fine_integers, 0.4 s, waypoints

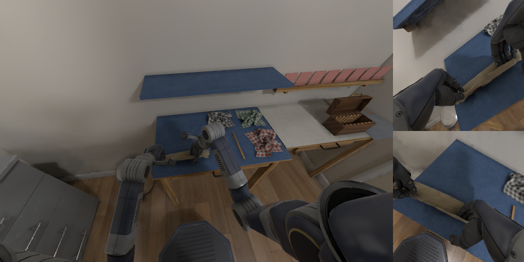R 439 -47 850, -39 25 -89, 92 6 -39, 47, tips 15 16 124, 21 78 125, 4 78 125, -12 78 122, -28 81 110. L 448 105 871, 13 -9 -99, -99 7 -14, 0, tips 15 -42 125, 22 -55 127, 4 -48 126, -13 -47 121, -28 -49 109. Base. Head -9 49. Camera 110 -11 1442, 65 -10 -75, -15 -99 0
43911,-4685,84982,-18786,-18965,1436,4713,1482,1580,12437,2081,7787,12497,413,7800,12489,-1230,7849,12153,-2772,8093,10959,44830,10503,87051,-21056,22720,-2386,0,1549,-4186,12525,2151,-5487,12657,413,-4828,12625,-1255,-4670,12140,-2808,-4936,10942,0,0,0,-1486,8495

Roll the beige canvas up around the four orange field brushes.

43993,-7076,84753,-18950,-19251,1945,4724,1487,1553,12438,2084,7848,12496,415,7855,12523,-1230,7848,12156,-2758,8031,10954,44819,10509,87059,-21054,22717,-2386,0,1613,-5877,11874,2020,-4332,12224,491,-4236,12262,-1250,-4691,12111,-2710,-5011,10935,11,14,-4,-1506,8501
